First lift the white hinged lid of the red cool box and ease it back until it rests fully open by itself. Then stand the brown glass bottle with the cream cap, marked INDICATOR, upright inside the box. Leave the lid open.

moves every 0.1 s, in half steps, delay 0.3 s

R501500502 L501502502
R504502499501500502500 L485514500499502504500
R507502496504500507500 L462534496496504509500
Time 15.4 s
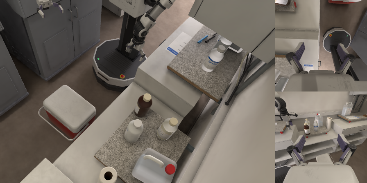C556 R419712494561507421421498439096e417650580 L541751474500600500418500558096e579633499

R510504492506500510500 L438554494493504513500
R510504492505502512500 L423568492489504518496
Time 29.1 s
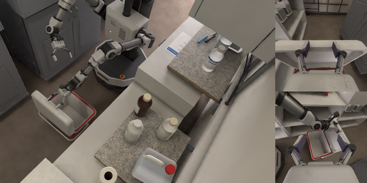C556 R426803487545544423422477441096e436727577 L417841421439528426423499563070e500781503

R502546501e499546498 Le505514505
R501544502e498544499 Le505514505
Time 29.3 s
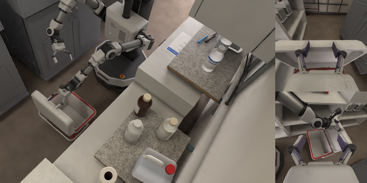C556 R426808487545544423422477441096e436731577 L417841421439528426423499563070e500782503

R501542502e500544500 Le505516505
R502538501e500544500 Le507516506
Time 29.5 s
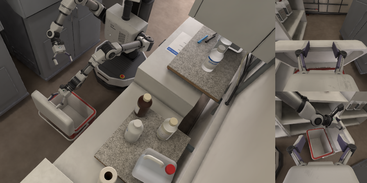C556 R426813487545544423422477441096e436736577 L417841421439528426423499563070e501783504

R502536501e502542501 Le507518506
R502534501e502538501 L502496499e507516504
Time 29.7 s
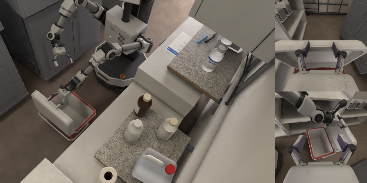C556 R426818487545544423422477441096e436741576 L417841421439528426423499563070e501784505

R502532501e500534500 Le505516503
R502528501e499530498 Le506512502
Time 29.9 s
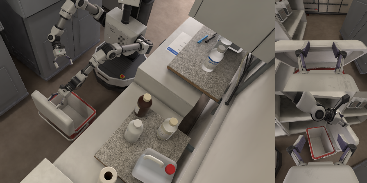C556 R426822487545544423422477441096e436745577 L417841421439528426423499563070e501786506

R502524501e498524499 Le504512501
R501520502e498520499 Le504510501
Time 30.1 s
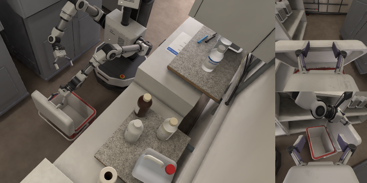C556 R426826487545544423422477441096e436749577 L417841421439528426423499563070e502787507

R501516502e498518499
R500512500e499512498
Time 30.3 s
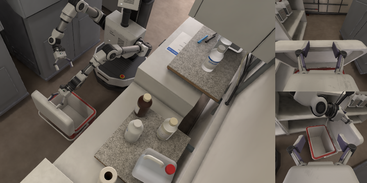C556 R427829487545544423422477441096e436752577 L417841421439528426423499564070e502789507

Re499508498
R502504501
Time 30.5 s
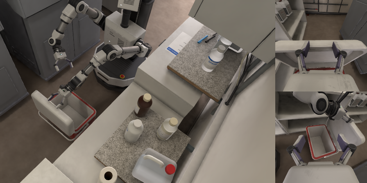C556 R427831487545544423422477441096e436754577 L417841421439528426423500564070e503790508

hold
hold
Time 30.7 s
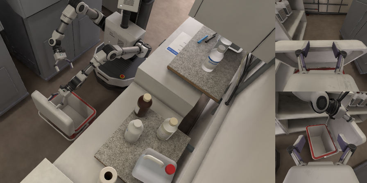C556 R426832487545544423422477441096e436756577 L417841421439528426423500564070e503790508

L492496490498502501500
L483496479496502501500
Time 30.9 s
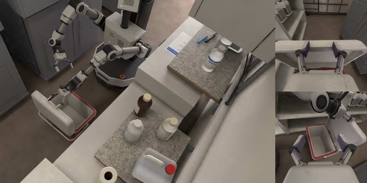C556 R427832487545544423422477441096e436756577 L417841421439528426423500564070e503790508

L477496471493502502500
L475498469491502504500
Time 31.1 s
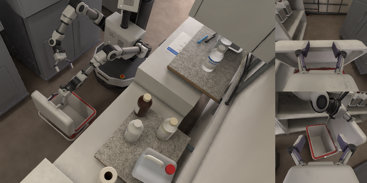C556 R427832487545544423422477441096e436756577 L417841421439528426423500564070e503790508

L475500469490502506500
L479500472490502508500
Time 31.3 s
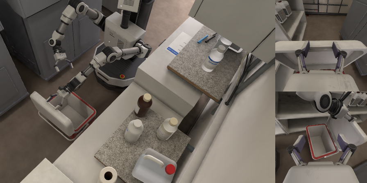C556 R427832487545544423422477441096e436756577 L415841418439527426423499564070e503793506

L481500476488502505500
L485500479488500505500
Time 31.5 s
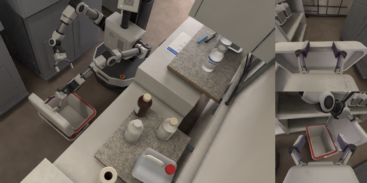C556 R427832487545544423422477441096e436756577 L413842414438525426423499564070e503799503

L489498487491500504500
L494496492493498502500
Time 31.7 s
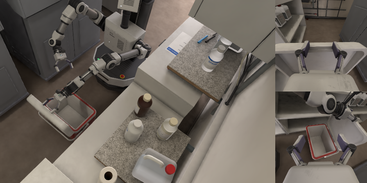C556 R427832487545544423422477441096e436756577 L410842411436521426424499565070e502807501

L499494498494498500500
L499494502494498500516
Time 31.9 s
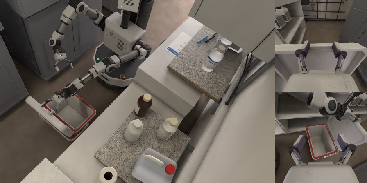C556 R427832487545544423422477441096e436756577 L409843409436518426424499565070e503814499

hold
hold
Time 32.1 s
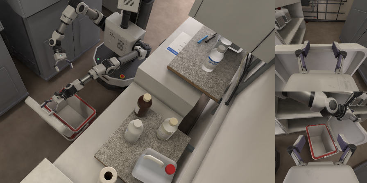C556 R427832487545544423422477441096e436756577 L408843408436517425424499565070e503820498

hold
L502502501500500500500
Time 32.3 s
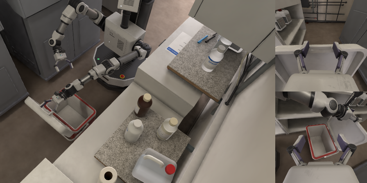C556 R427832487545544423422477441096e436756577 L408842408436515425424500565081e502821498

hold
L504502501
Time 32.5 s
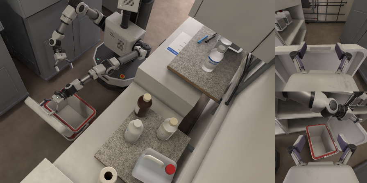C556 R426832487545544423422477441096e436756577 L408842408436515425424500565086e502821498

L503502503
hold
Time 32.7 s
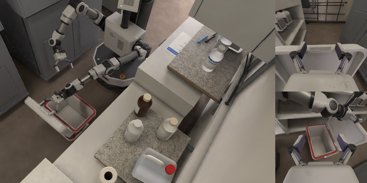C556 R427832487545544423422477441096e436756577 L407842408436515425424500565086e502822498

hold
hold
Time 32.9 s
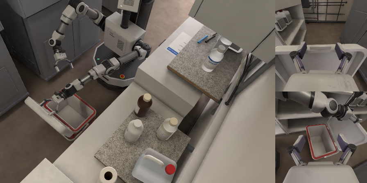C556 R427832487545544423422477441096e436756577 L408843408436515425424500565086e502822498

hold
hold
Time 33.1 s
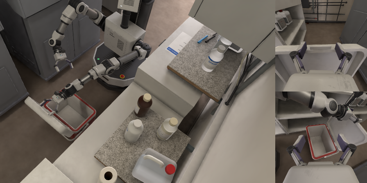C556 R427832487545544423422477441096e436756577 L408843408436515425424500565086e502821498

R499492502e498494499 L501492502e500496500
R499478502e498480499 L501478502e500482500
R502464501e499466498 L501462502e500466500
R502452501e501456498 L504452501e500454500
R502444501e503452503 L504444501e500446500
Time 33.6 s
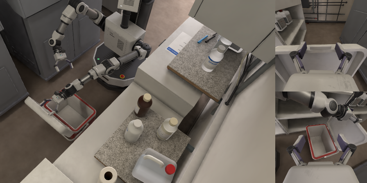C556 R426832487545544423422477441096e436755577 L408842408436515425424500565086e502821498

R500450500e501456502 L504450501e500454500
R502460501e499460498 L501460502e500460500
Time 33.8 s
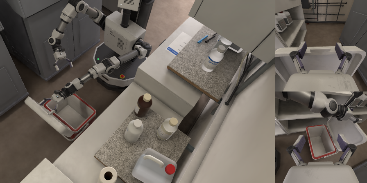C556 R426828487545544423422477441096e436752577 L408838408436515425424500565086e502817498

R500460500e497458497 L501460502e500460500
R501454502e498456499 L501452502e500456500
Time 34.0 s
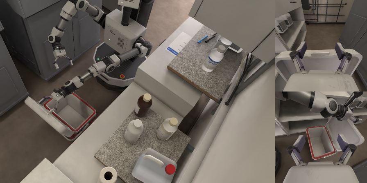C556 R427822487545544423422477441096e436747578 L408832408436515425424500565086e502811498

R501456502e500458500 L503454503e500458500
R502460501e499462498 L502462501e500462500
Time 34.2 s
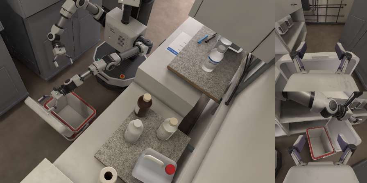C556 R426818487545544423422477441096e436742578 L408828408436515425424500565086e502807498

R500462500e499460498 L502462501e501462498
R502468501e495464495 L504468501e501466498
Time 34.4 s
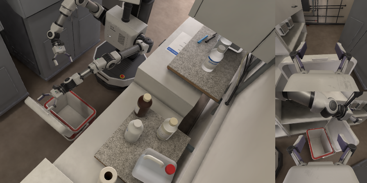C556 R426813487545544423422477441096e436737578 L408823408436515425424500565086e502802498

R501480502e495474495 L503480503e500478500
hold
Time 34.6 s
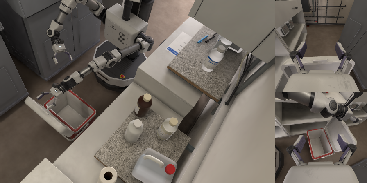C556 R427808487545544423422477441096e437733578 L408818408436515425424500565086e502798498

R500500500 L501500502
hold
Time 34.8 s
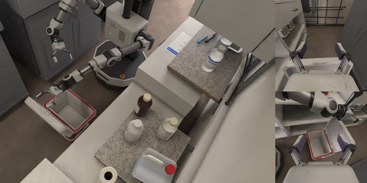C556 R426804487545544423422477441096e436729577 L408815408436515425424500565086e502794498

hold
hold
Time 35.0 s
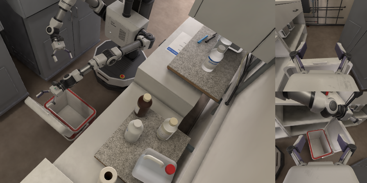C556 R427804487545544423422477441096e436727577 L408814408436515425424500565086e502792498

L515492491498504491500
L528484481497510481500
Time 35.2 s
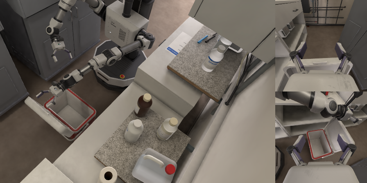C556 R426804487545544423422477441096e436727577 L408814408436515425424500565086e502792498

L542476476497514472500
L549476480498516468500
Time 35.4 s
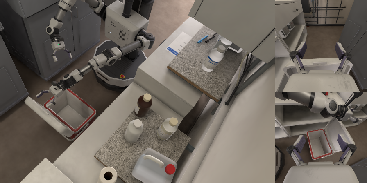C556 R426804487545544423422477441096e436727577 L408814408436515425424500565086e502792498

L554472483499518467500
L558470491499518465500
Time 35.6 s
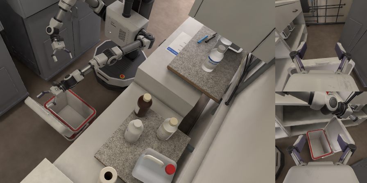C556 R426804487545544423422477441096e436727577 L410812406435518426426506567086e504788496

L561468497499518465500
L562466502499518467500
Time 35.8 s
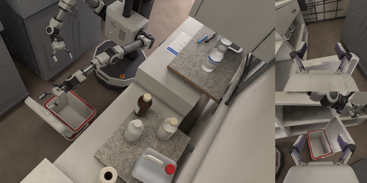C556 R426804487545544423422477441096e436727577 L414810403433525430431515571086e507781494

L563466504499518467500
L566464509497518466500
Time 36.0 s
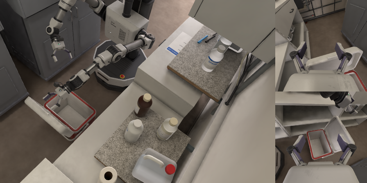C556 R426804487545544423422477441096e436727577 L420807402432533434438524575086e510774493

L567462514497518464500
L566462516497518464500
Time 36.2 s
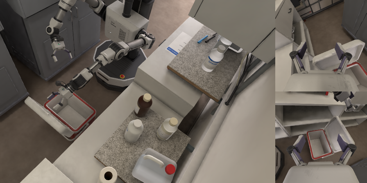C556 R426804487545544423422477441096e436727577 L426803401433540438447531579086e514766493

L568462516497518466500
L568462518497518466500
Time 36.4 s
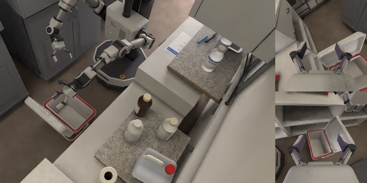C556 R426804487545544423422477441096e436727577 L432799402434548442456538581086e518758493

L570460518495518465500
L572460519495518465500
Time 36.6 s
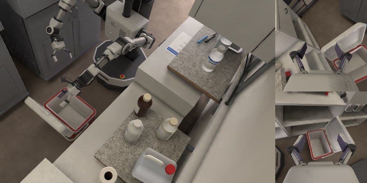C556 R426803487545544423422477441096e436727577 L439795403437555446467544583086e522752494

L575458520495518465500
L576458518493516465500
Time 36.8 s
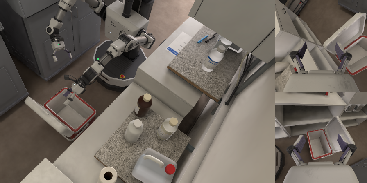C556 R427803487545544423423477441096e436727577 L446791405440561449478549584086e526746495

L578458519493516465500
L578456519493516463500
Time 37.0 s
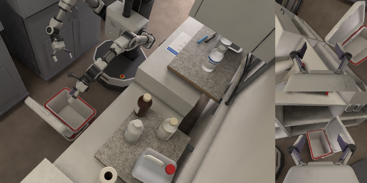C556 R426804487545544423422477441096e436727577 L454787407445567451490553584086e530740497

L583454516493514463500
L585456516493514465500
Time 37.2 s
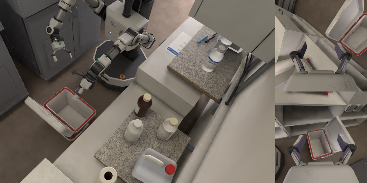C556 R427803487545544423422477441096e436727577 L462782409450572452502556583086e534735499

L587456515493514465500
L591456514493514463500
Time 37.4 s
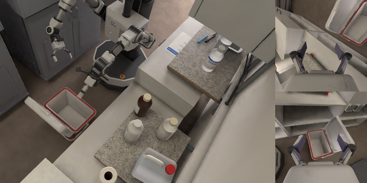C556 R426804487545544423422477441096e436727577 L470778410457577453514557581086e538730501

L593456514493514463500
L596458513493512463500
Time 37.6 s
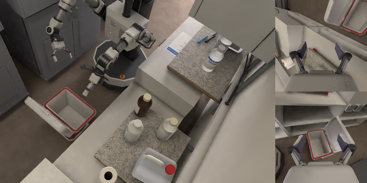C556 R426804487545544423422477441096e436727577 L479773412464581453525557578086e542726503

L598458512493512463500
L603458511494512461500
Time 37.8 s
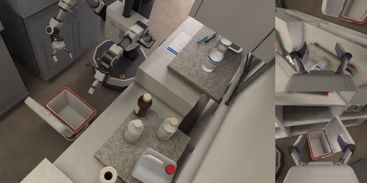C556 R427803487545544423422477441096e436727577 L488769413472583453537555575086e547723505

L605462511496512462500
L607466512496512462500
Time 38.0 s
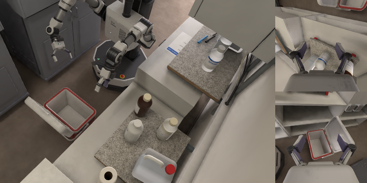C556 R427803487545544423422477441096e436727577 L498764415480585452547552572086e552720508

L609472510498512462500
L611474509500512463500
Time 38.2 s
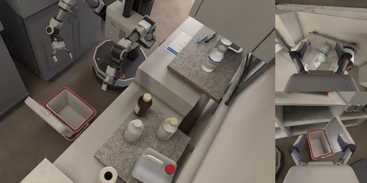C556 R427803487545544423422477441096e436727577 L509760416489586450557546568086e557717510

L612482507501512463500
L611490509501512463500
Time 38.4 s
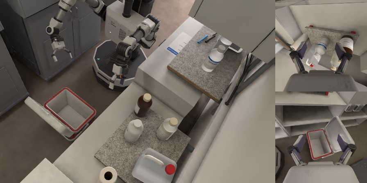C556 R426803487545544423422477441096e436727577 L520756417498586450566539564086e562714512

L606500507503512464500
L597508507507514467500
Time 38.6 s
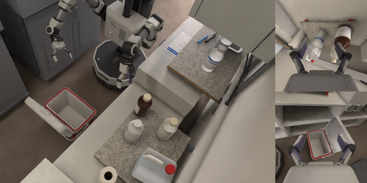C556 R427803487545544423422477441096e436727577 L532753418506586449573531561086e568713513

L579514505507512473500
L559514503505510481500
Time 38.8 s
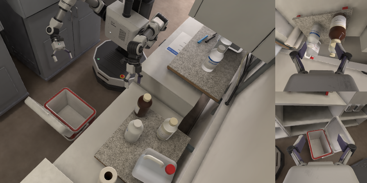C556 R427803487545544423422477441096e436727577 L544752419515585449579520557086e575712514

L531510502503506488500
hold
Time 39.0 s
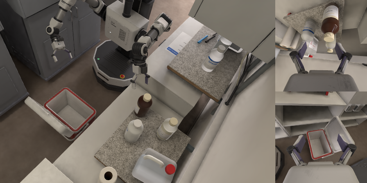C556 R427803487545544423422477441096e436727577 L554753419522584450584510553086e581712515

hold
hold
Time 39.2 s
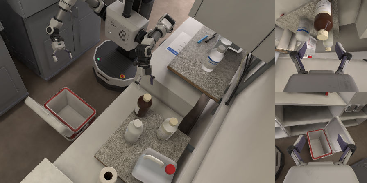C556 R427803487545544423422477441096e436727577 L561754420526583451587502550086e585712515

hold
hold
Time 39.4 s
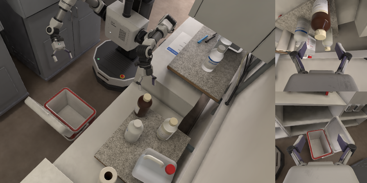C556 R427803487545544423422477441096e436727577 L562755420527583451587500549086e586713515

hold
L501500504
hold
L501500502
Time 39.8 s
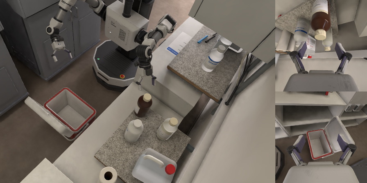C556 R427803487545544423422477441096e436727577 L562755419527583451587500549086e586713515

hold
hold
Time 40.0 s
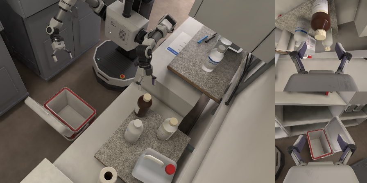C556 R427803487545544423422477441096e436727577 L562755420527583451587500549086e586713515

hold
L507526487500500500494
L513552473498500499488
L516568463
